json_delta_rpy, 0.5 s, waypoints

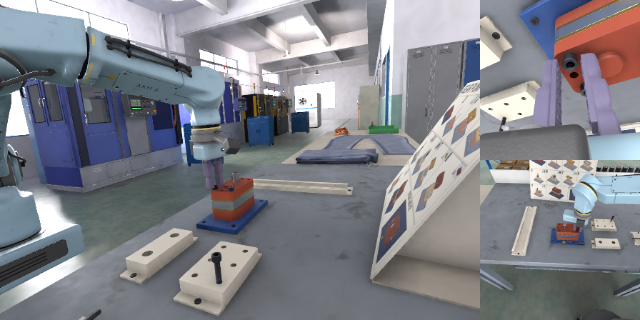R 271 -477 97, 0 0 -100, 97 -24 0, 17. Camera -171 -785 237, 87 46 -18, 45 -89 -8

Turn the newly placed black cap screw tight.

{"arm": {"position": {"x": 1.8, "y": -2.3, "z": -2.9}, "rotation": {"roll": 0.0, "pitch": 0.0, "yaw": 13.4}}}
